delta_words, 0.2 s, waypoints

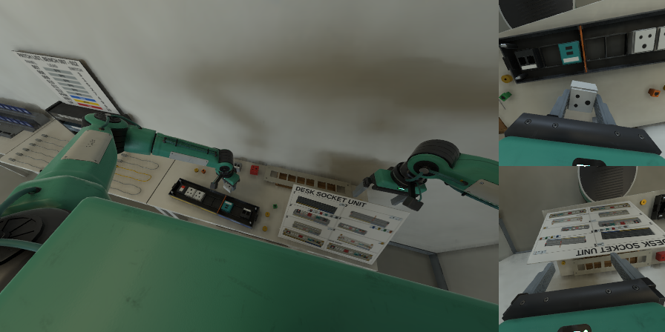R 418 513 229, 0 100 -1, -97 0 24, 110. L -100 743 399, 0 100 1, -77 0 64, 47. Base. Head 14 55. Camera 856, 0 82 57, 100 0 0

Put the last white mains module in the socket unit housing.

R right 0 tipaway 0 L left 24 down 2 near 18 tipnear 1 cw 23 close 10 B500500500
